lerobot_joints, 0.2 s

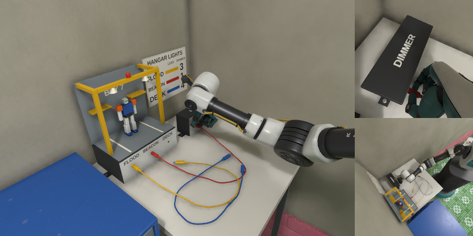R joints 39 43 72 17 -98 107, 511 -615 35, 42 16 -89, -42 -84 -35, 0, tips 19 35 106, 19 55 108, 7 45 63, -10 43 56, -22 42 50. Torso joints 253. Base. Camera 344 109 497, 28 -83 -48, -96 -28 -7
{"j1.pos": 39.0, "j2.pos": 43.2, "j3.pos": 71.8, "j4.pos": 16.8, "j5.pos": -97.5, "j6.pos": 107.2, "grip.pos": 0, "thumb_x.pos": 18.8, "thumb_y.pos": 34.8, "thumb_z.pos": 106.2, "index_x.pos": 18.6, "index_y.pos": 55.0, "index_z.pos": 108.1, "middle_x.pos": 6.6, "middle_y.pos": 45.3, "middle_z.pos": 62.9, "ring_x.pos": -9.7, "ring_y.pos": 42.8, "ring_z.pos": 55.6, "little_x.pos": -22.1, "little_y.pos": 41.9, "little_z.pos": 50.5, "t1.pos": 252.9, "forward.pos": 0.0, "left.pos": 0.0, "turn_left.pos": 0.0}

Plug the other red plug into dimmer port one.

{"j1.pos": 38.5, "j2.pos": 43.4, "j3.pos": 72.3, "j4.pos": 17.1, "j5.pos": -97.7, "j6.pos": 107.6, "grip.pos": 0, "thumb_x.pos": 19.8, "thumb_y.pos": 45.8, "thumb_z.pos": 101.2, "index_x.pos": 20.6, "index_y.pos": 45.0, "index_z.pos": 102.1, "middle_x.pos": 6.6, "middle_y.pos": 45.1, "middle_z.pos": 62.2, "ring_x.pos": -9.9, "ring_y.pos": 42.4, "ring_z.pos": 55.8, "little_x.pos": -21.7, "little_y.pos": 41.7, "little_z.pos": 50.6, "t1.pos": 252.9, "forward.pos": -0.1, "left.pos": 0.0, "turn_left.pos": 0.0}
